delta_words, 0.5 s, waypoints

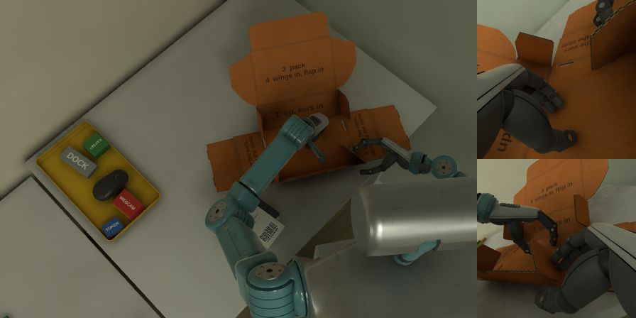R 329 1380 598, -89 38 -27, -29 0 96, 46, tips 15 16 124, 21 78 125, 4 77 125. L 207 1403 682, 0 100 0, -57 0 -82, 38, tips 15 -20 124, 21 -73 125, 4 -74 125. Base. Camera 2180, -1 92 40, 100 1 0

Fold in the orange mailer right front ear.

R left 26 near 9 tipaway 0 close 16t500514500i500495500m500499500 L left 2 down 9 near 2 tipaway 0 close 3t500498500i500501500m500501501 B500500500
